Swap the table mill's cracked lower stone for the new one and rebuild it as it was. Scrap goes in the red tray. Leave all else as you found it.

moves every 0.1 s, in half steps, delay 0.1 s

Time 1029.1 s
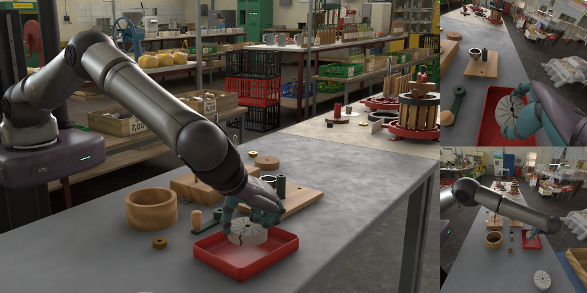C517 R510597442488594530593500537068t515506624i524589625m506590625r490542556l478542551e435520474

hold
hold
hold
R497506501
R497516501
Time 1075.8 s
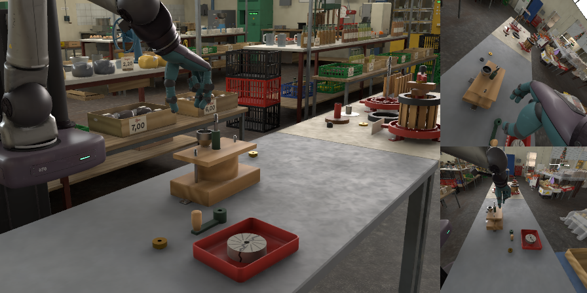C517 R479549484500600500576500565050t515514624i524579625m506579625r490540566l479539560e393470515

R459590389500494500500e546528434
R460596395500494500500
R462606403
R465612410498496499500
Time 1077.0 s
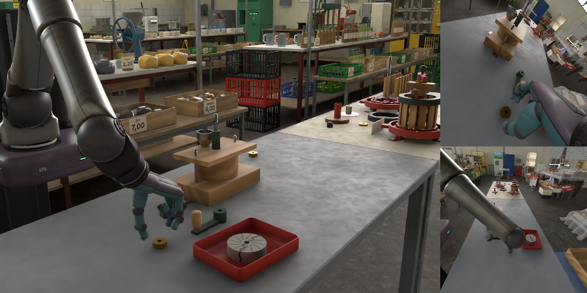C517 R467602450500600500571500570050t515514624i524579625m506579625r490540566l479539560e413491481

hold
hold
R497510501t500505500i500495500m500495500
R496518500t500506500i500497500m500497500l500500499
R496526500t500504500i500496500m500497500l500501500
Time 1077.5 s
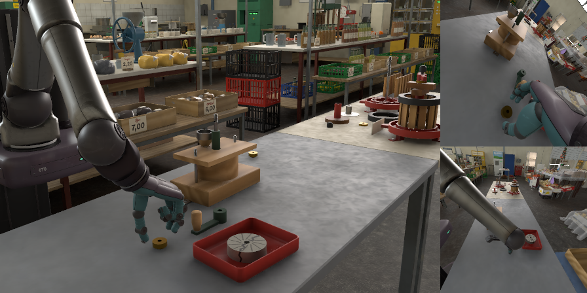C517 R467604450501600500571500570048t515515624i524578625m506578625r490540566l479539560e413492480

R496524500t500507499i500496499m500497499l500500499
R497516501t500499500i500499500m500499500l500500501
R497508501t500499500
hold
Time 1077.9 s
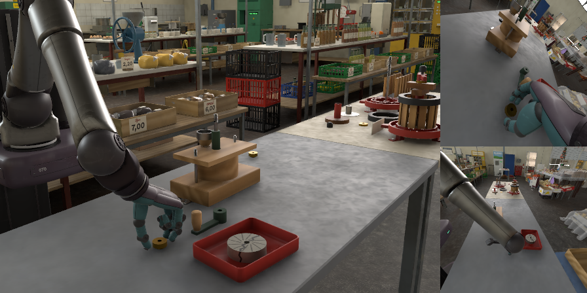C517 R467608450501600500571500570037t515521624i524574625m506574625r490540566l479539559e414494478

hold
hold
Rt500504500i500495500m500495500
hold
Rt500504500i500495500m500495500
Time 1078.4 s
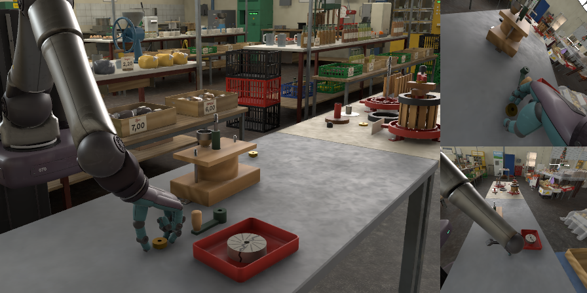C517 R467608450501600500571500570039t515520624i524574625m506574625r490540566l479539560e414494478

Rt500503500i500495500m500495500
Rt500503500i500495500m500495500
Rt500503500i500495500m500495500
Rt499504500i500495500m500495500
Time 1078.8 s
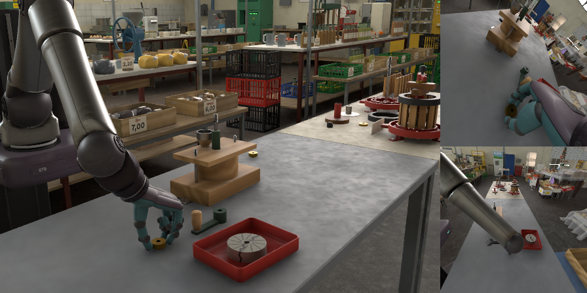C517 R467608450501600500571500570026t516525624i524566625m506566625r490540566l479539560e414494478

Rt499499500i500495500m501500500
Rt500503499i500498499m500498499l500500499
Rt501510498i499497499m500496498r500501498l500500498
Rt502514497i499496498m500494498r500500497l501500497
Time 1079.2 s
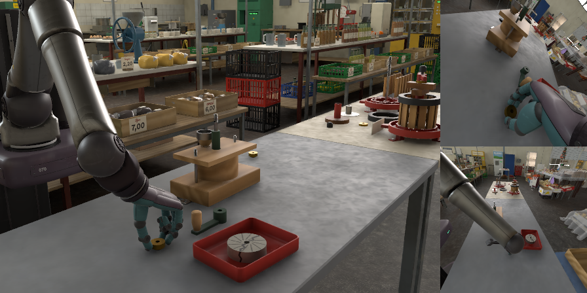C517 R467608450501600500571500570024t515524624i524563625m506565625r490540566l478539560e414494478

Rt501511498i499496499m500495499r500500497
R499492502t501511497i499495498m500494498r500500497l501501497
R499478502r500500497
R500452507500496500500i499494498r500500497l500500498
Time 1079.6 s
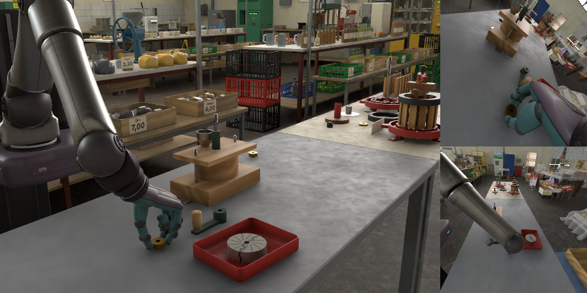C517 R467608450501600500571500570023t515526624i524564625m506565626r490540562l479539556e414494478

R501422514500490500500r500500497l500500498
R507396532500476500500
R512382554500458500500t501513497m499494497r500501498l500501498
R518382576499438502500t501515496i499493498m499493497r500501498l500501498e497464556
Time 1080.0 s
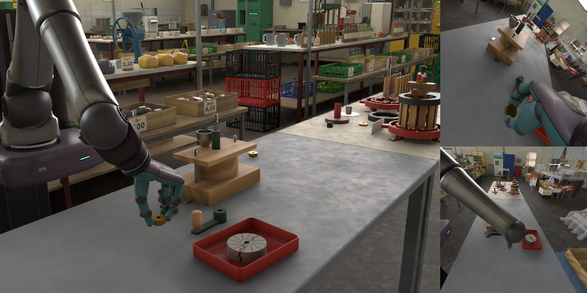C517 R467594453501600500565500576022t515526624i524563625m506564625r490540559l479540553e411488483

R521390594499424502500t501516496i498492498m500492497e505472554
R524402608502414501500r500501499l500501499e513480549
R525414618502406501500l500501499
R529426624502400501500r499501499
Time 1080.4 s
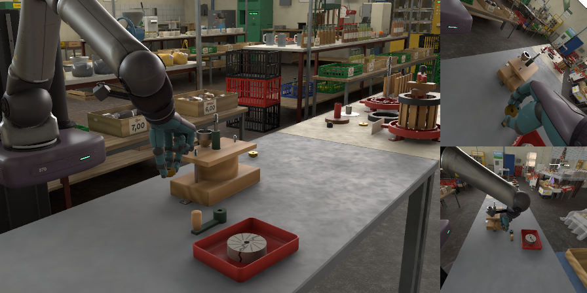C517 R472575470501600500524500597022t515527624i523563625m506564625r490541557l478541552e411482493

R530436630500394500500
R531450635502390501500
R532464638502388501500r500502500
R530484630502396501500
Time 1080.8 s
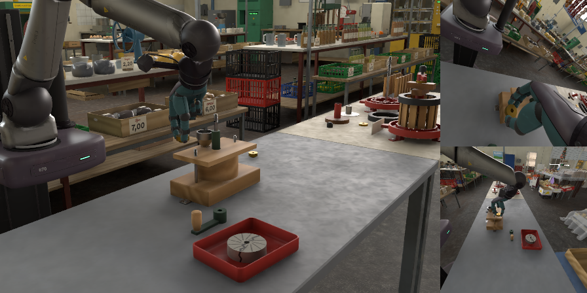C517 R477564493500600500459500591022t515527624i523563625m506564625r490542556l478542551e415481500

R526506613500410500500
R518528583500434500500e546520532
R508540549500460500500
R503542523502482501500
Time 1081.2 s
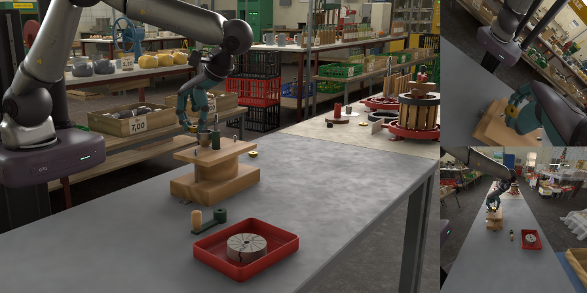C517 R482566512500600500419500559022t515527624i523563625m506564625r490543556l478542551e424484506

R499536506
R497526501
hold
hold
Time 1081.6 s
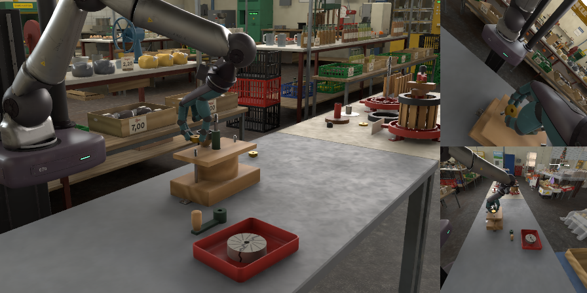C517 R482572513499600501416499555022t515527624i523563625m506564625r490543556l478542551e427487507

hold
R496508500498500499500
R494516499
R494518499
R496514500
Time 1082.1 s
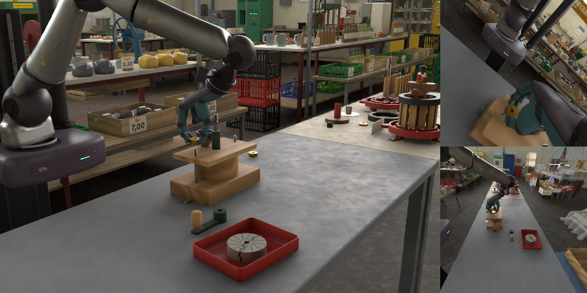C517 R482574513500600500417499555022t515527624i523563625m506564625r490543556l478542551e428487507

R496510500
R497510501
R498510499
R498508499
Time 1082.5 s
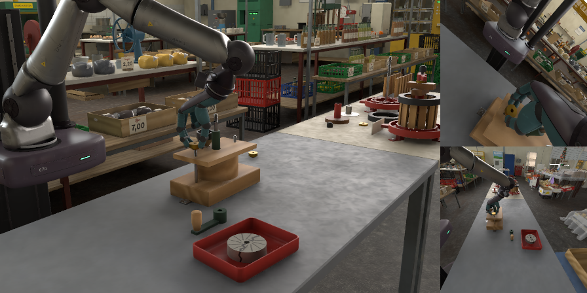C517 R482576513500600500417500555022t515527624i523563625m506564625r490543556l478542551e428488507

hold
R496502500
hold
hold
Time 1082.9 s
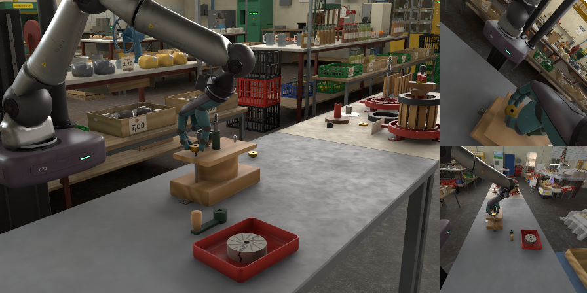C517 R482578513500600500417500555022t515527624i523563625m506564625r490543556l478542551e429488506

hold
R498500499500474500500t501519494i499490497m499491496
R498502499500448500500t502526491i498487496m499487495
R500504500500430500500t502527491
